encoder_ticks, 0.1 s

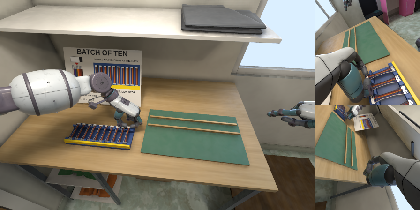R joints 76 100 -73 114 125 -21 -75, 577 -534 155, 41 -10 -91, 58 80 18, 0, tips 45 96 117, 41 136 150, 8 50 80. L joints 98 48 -94 97 108 -56 -49, 639 134 32, -14 7 -99, 0 100 7, 3, tips 24 -40 134, 27 -72 135, 9 -56 78. Torso joints 468. Base. Head 0 46. Camera 203 0 630, 70 0 -72, 0 -100 0
2910,3188,1212,3341,3466,1811,1198,0,45,96,117,41,136,150,8,50,80,3167,2596,976,3153,3277,1405,1488,3,24,-40,134,27,-72,135,9,-56,78,468,0,0,2048,2047,2568

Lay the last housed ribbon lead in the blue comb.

2909,3189,1213,3342,3464,1812,1200,0,44,96,118,41,136,149,8,50,80,3169,2593,973,3152,3270,1402,1494,0,24,-47,131,28,-67,132,9,-56,78,468,0,0,2048,2047,2568
